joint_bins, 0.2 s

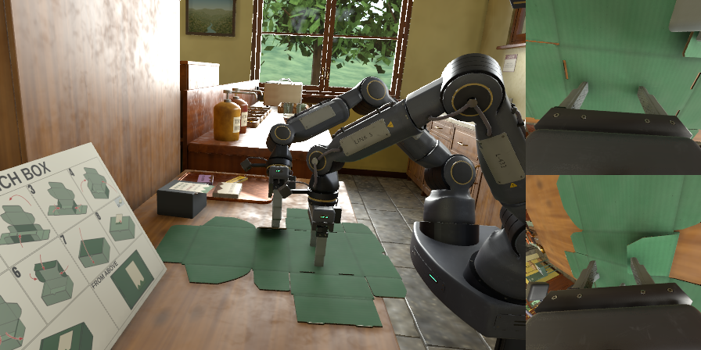R joints -9 51 9 70 11 56 8, 576 30 62, 0 60 -80, 0 -80 -60, 62. L joints -11 38 9 95 -30 57 37, 478 99 15, 1 0 -100, 0 -100 0, 92. Torso joints 395. Base. Camera 604 945 419, 1 -97 -26, -100 -3 5

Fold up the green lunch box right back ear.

126 130 126 128 126 126 129 145 128 128 128 128 128 128 128 213 128 128 128 128
